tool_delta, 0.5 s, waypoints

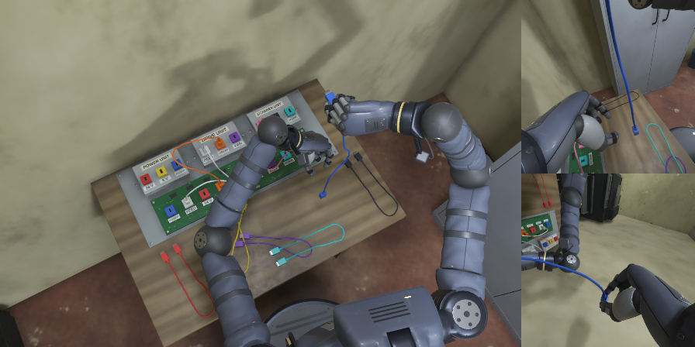R 178 921 504, -46 43 78, -86 0 -51, 4, tips 15 34 124, 16 60 125, 6 45 63, -10 43 56, -22 42 50. L 191 1260 490, 19 92 -34, -86 -1 -50, 16, tips 15 -25 125, 15 -68 126, 6 -44 74, -10 -40 66, -22 -39 60. Base. Camera 1489, 2 94 35, 100 -3 0

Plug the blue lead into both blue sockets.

R500500500500500500496t502515495i503484494m500500500r500500500l500500500 L500500500500500500501t500500500i500500500m500500500r500500500l500499499 B500500500
